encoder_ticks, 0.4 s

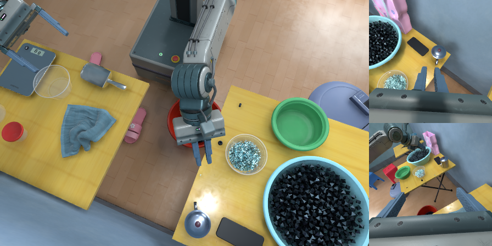R joints 26 0 79 59 -86 127, 668 -59 392, 20 85 -48, 90 -35 -25, 110. L joints 31 8 66 -14 -62 -147, 771 397 299, 54 35 -76, 54 -84 0, 15. Torso joints 834. Camera 883 411 919, -28 -14 -95, -36 93 -3
2348,2044,2950,2715,1068,3490,110,2401,2143,2796,1892,1341,378,15,834

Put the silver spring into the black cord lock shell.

2348,2044,2948,2715,1069,3489,110,2401,2143,2794,1892,1343,379,15,808
